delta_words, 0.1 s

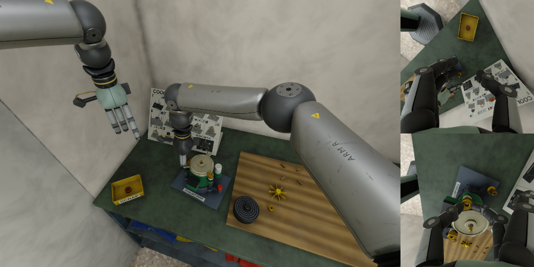R -62 592 433, -1 100 -1, 3 1 100, 13, tips 0 -16 144, 23 99 133, 0 15 146, -23 99 132. L -259 399 445, 0 100 0, -51 0 86, 35, tips 0 27 145, 23 -26 146, 0 -26 146, -23 -103 129. Base. Head -1 45. Camera 1625, 0 71 70, 100 0 0

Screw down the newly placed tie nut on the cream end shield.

R up 4 tipaway 0 close 11t500503499i500503497m500495499r500504496 L down 1t500500500i500500500m500500500r500500500 B500500500
